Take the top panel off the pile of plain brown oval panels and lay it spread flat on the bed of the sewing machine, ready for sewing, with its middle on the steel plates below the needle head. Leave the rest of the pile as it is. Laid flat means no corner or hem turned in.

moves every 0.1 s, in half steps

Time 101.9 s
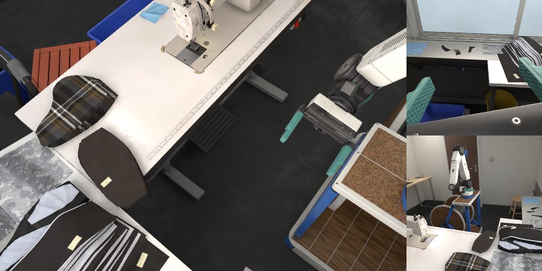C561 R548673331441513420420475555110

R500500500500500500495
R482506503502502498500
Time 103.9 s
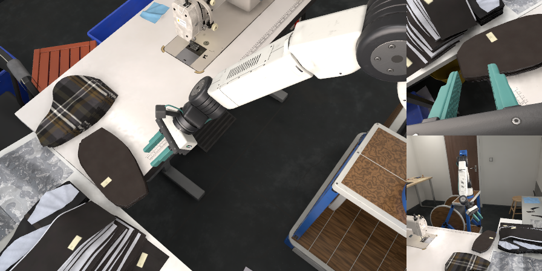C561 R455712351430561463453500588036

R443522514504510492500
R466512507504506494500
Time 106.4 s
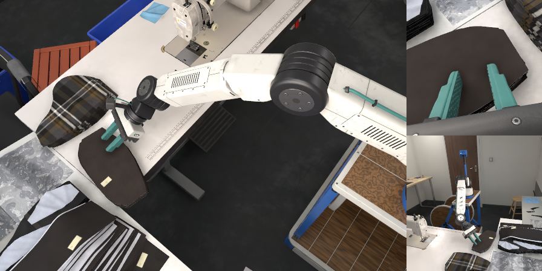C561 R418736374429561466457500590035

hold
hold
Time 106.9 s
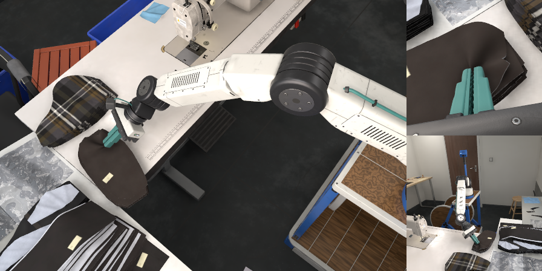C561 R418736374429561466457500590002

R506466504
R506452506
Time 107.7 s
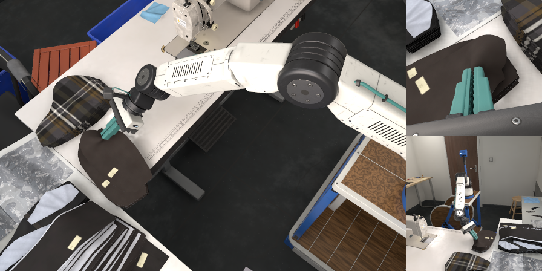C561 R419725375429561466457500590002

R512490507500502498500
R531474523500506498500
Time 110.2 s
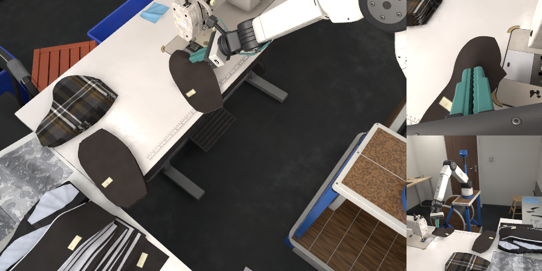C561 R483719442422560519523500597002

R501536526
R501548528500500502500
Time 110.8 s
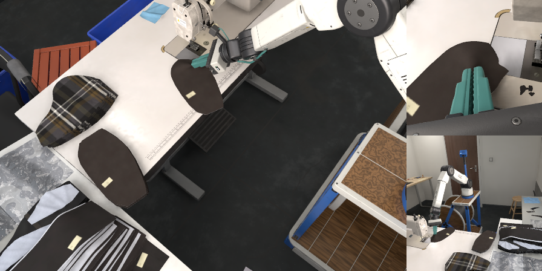C561 R483736449421558519523499597002

R500534508508500500540
R500518506504500498540
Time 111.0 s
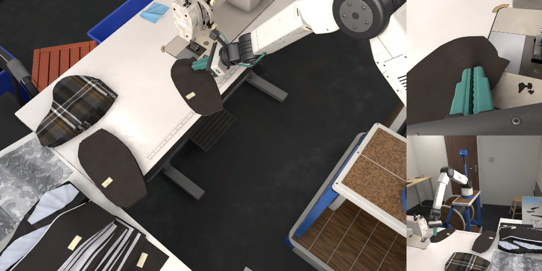C561 R483738450421557521523497597002

R500506502500500500540
R502504500500500500540
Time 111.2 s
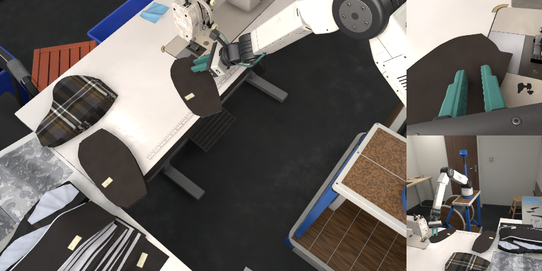C561 R483739450420557521523497597035

R500504500500500498524
R500502500
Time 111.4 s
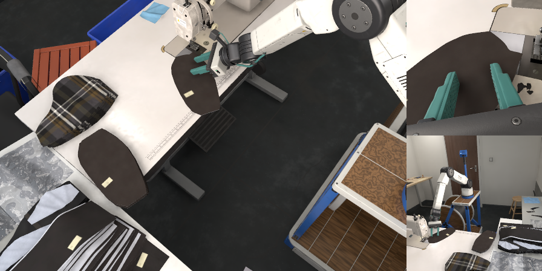C561 R483739450421557521523496597042

hold
hold
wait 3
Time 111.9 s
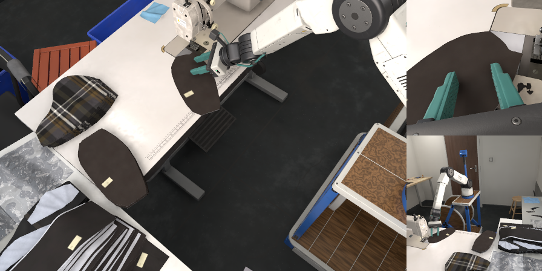C561 R483739450421557521523496597043

R503486488496504500500
R509472472492504500504
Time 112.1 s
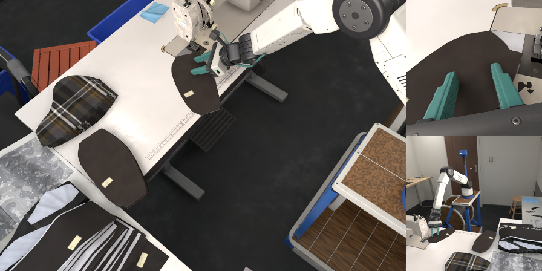C561 R483738449421558521524497597044

R516476449494500498500
R523490429498496496503
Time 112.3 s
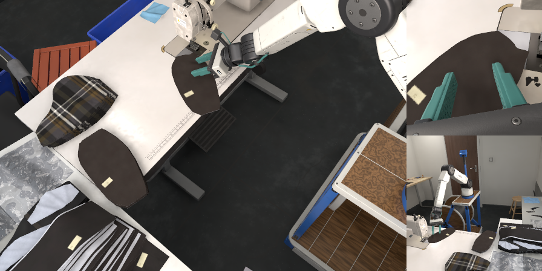C561 R485735444421558520524500597047

R525498419498492494500
R525502419498492492500
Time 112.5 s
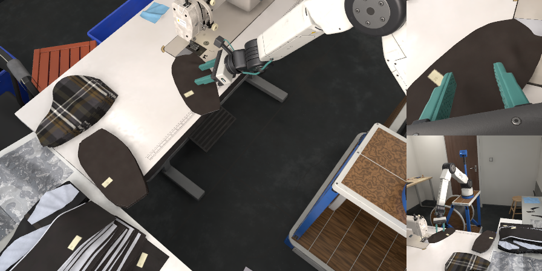C561 R488735435422560517522500598050

R521508433498494494500
R516512451498496496500
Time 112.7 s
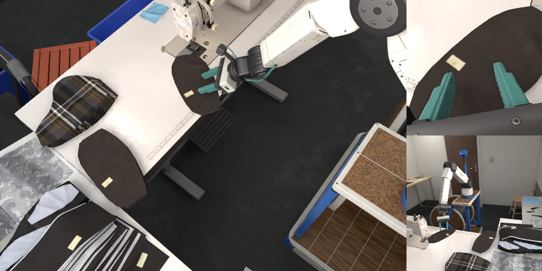C561 R490735427423562515519500598050

R509520470
R503522484500498500500
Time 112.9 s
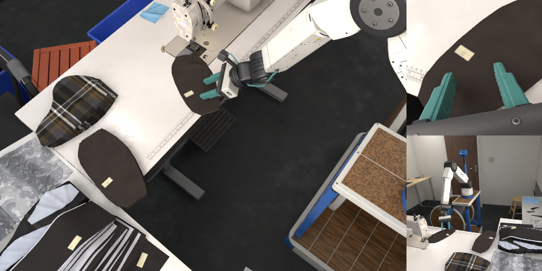C561 R491737423424563514519500598050

R502514494
R502504498
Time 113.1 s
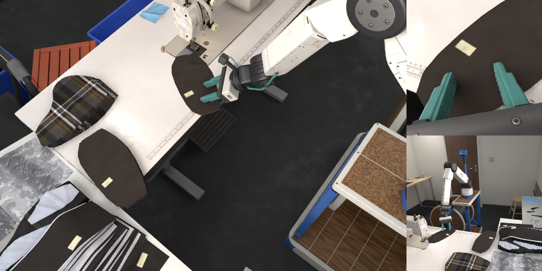C561 R492739422423563514518500598050

hold
hold
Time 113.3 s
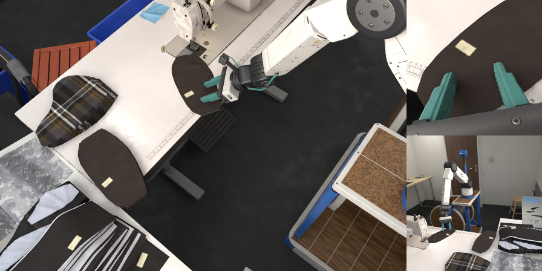C561 R492739422423563514518500598050

R519500515500506502500
R533500531500510504500
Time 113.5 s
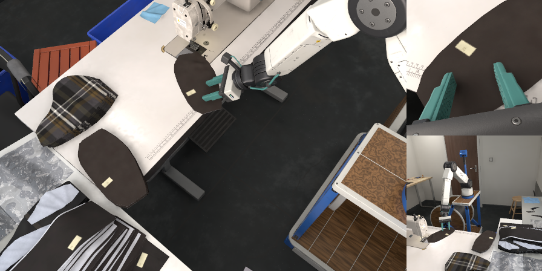C561 R493739424423562516520500598050

R532500543502510504503
R518500551502510504500
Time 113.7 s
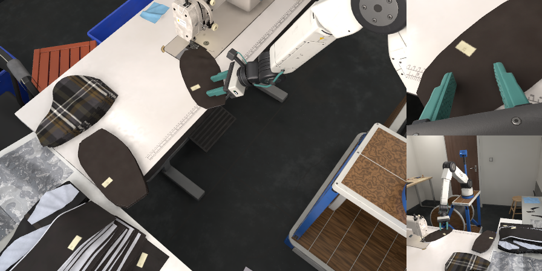C561 R498739430423560520525500597050

R502500558500506506500
R490500556502502504500
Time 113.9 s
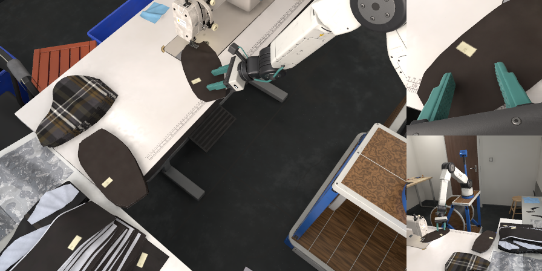C561 R497739436422558521526500596053

R484500555504500502500
R478500555506500502497
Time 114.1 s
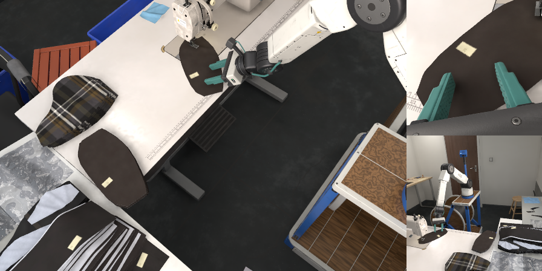C561 R496739441421558522526499597053

R476498555504502502500
R476498549500500502500
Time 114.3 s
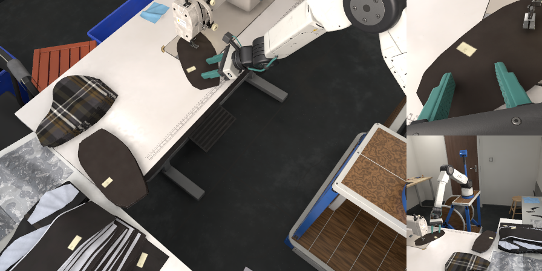C561 R492739448421557523526498596050

R478498541498500502508
R483500531496500502500
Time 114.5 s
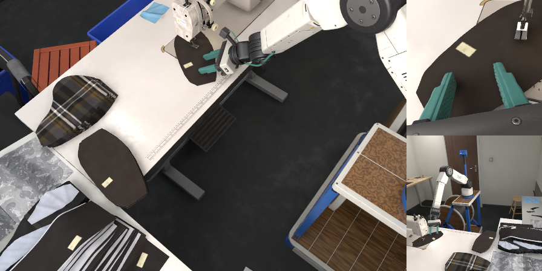C561 R490739452420556522526499596050

R491500516498500502500
hold
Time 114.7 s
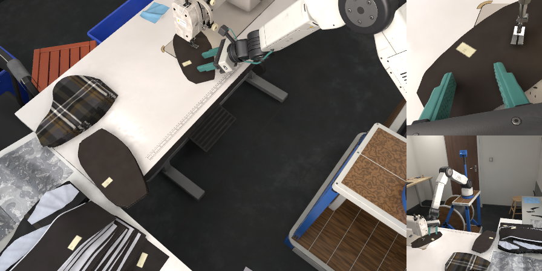C561 R489738454420556522526500597051

hold
hold
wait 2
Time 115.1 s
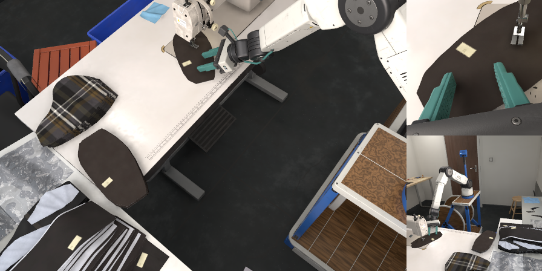C561 R489738454420556522526500596051

R510484498
R522466495500500500510
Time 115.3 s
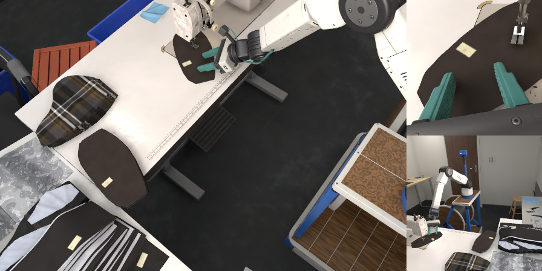C561 R490737453420556522526500596051

R536452492
R545448486500500500523
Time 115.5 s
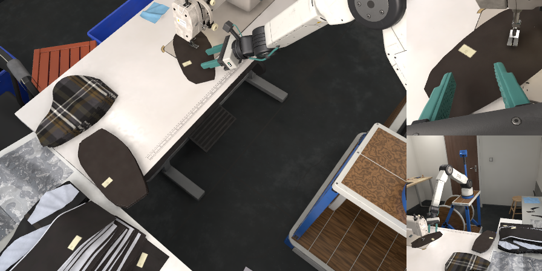C561 R494732453420556522527500596059

R557442484
R565438481500500500511
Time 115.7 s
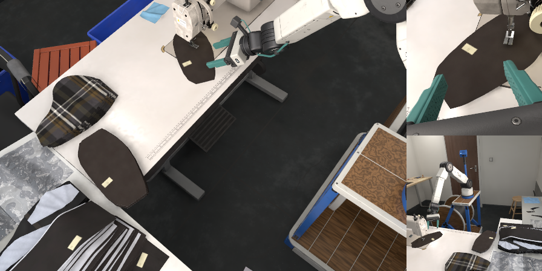C561 R500726451420556522527500596074

R567438481
R559442481500500500505
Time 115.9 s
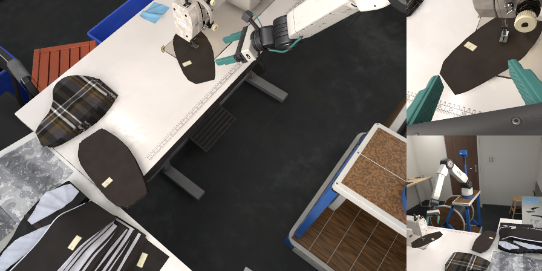C561 R508719449420556522527500596085

R546456488
R532472491
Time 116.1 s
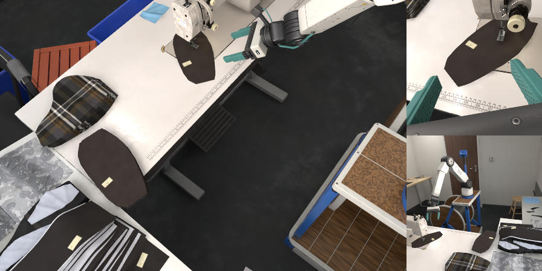C561 R513713447420555523527500596090

R516486497
hold
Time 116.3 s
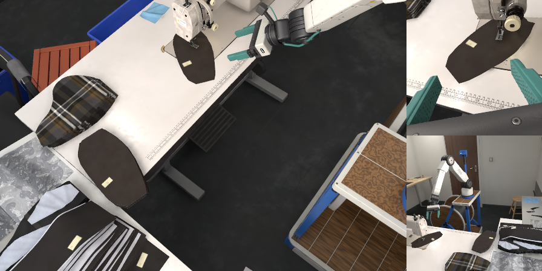C561 R515712447420555523527500596090

hold
hold
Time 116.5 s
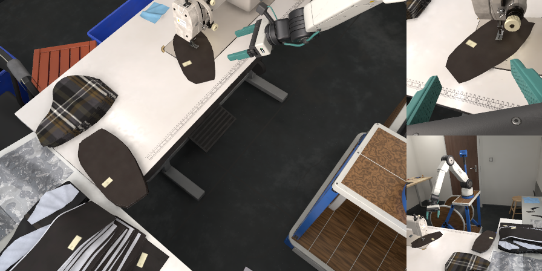C561 R515712447420556522527500596090

hold
hold
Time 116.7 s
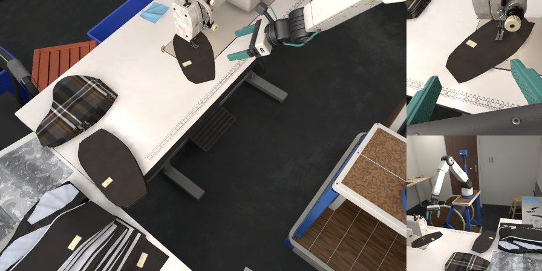C561 R515712447420556522527500596090

hold
hold
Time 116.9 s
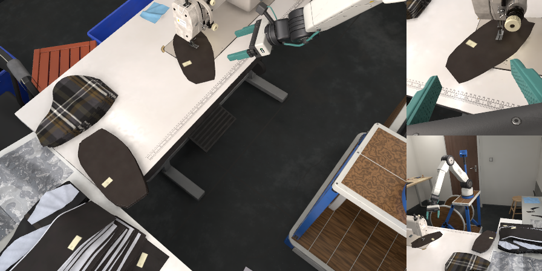C561 R515712447420556522527500596090

hold
hold
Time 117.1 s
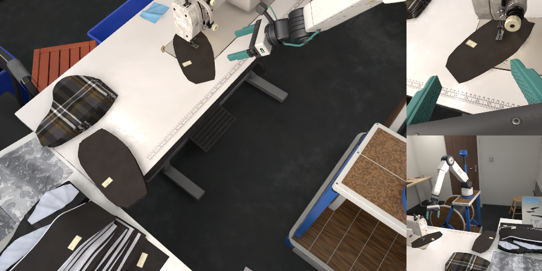C561 R515712447420556522527500596090

done
